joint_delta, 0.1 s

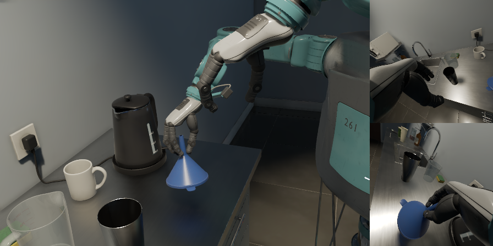R joints 102 62 -97 119 60 -57 71, 515 -216 149, 6 23 -97, 100 0 6, 10, tips 16 34 124, 21 57 125, 4 59 125. L joints 126 27 -83 92 85 -84 69, 520 64 394, 6 -19 -98, -100 2 -6, 55, tips 15 -11 124, 21 -82 126, 4 -82 125. Torso joints 337. Camera 759 522 600, -29 -85 -43, -93 36 -8

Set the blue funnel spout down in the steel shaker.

R490530521465546646539490t501509497i499494497m501496498 L449512498503451602529481t500490500i500511500m500512500 T501
